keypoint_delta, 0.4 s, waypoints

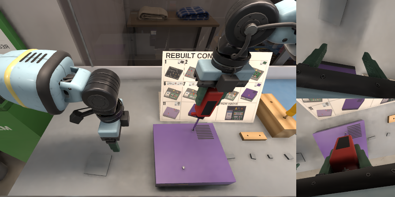R 172 287 255, 0 100 0, 100 0 0, 42. L -99 410 211, 0 100 0, -1 0 100, 85. Base. Head 0 47. Camera 521, 0 74 68, 100 0 0

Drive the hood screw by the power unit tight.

R500505500512500500487500500 L500500500
